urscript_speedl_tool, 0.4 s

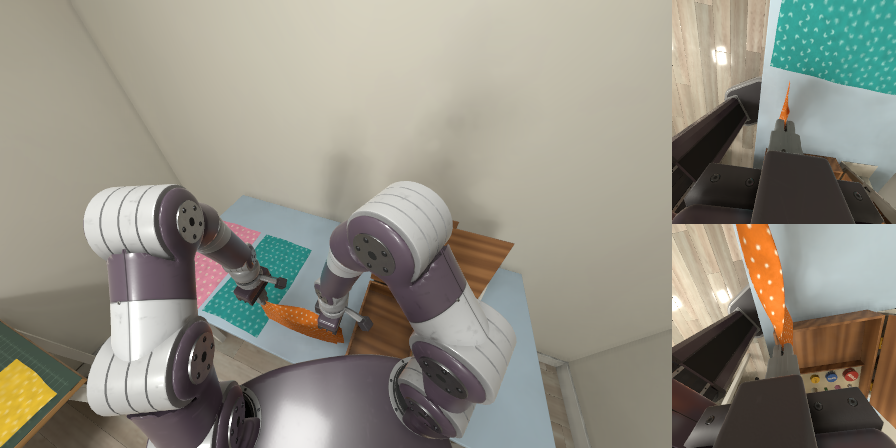R -5 660 234, 1 100 0, 36 0 93, 2. L -228 660 308, 0 100 1, 37 -1 93, 2. Base. Camera 928, 0 72 69, 100 0 0

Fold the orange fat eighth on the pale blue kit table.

speedl(in_tool([0.001, 0.002, -0.002, 0.00, 0.00, 0.00]), a=5) # right
rq_move(255) # right
speedl(in_tool([0.001, 0.002, -0.003, 0.00, 0.00, 0.00]), a=5) # left
rq_move(242) # left
set_base([0.000, 0.000, 0.000])
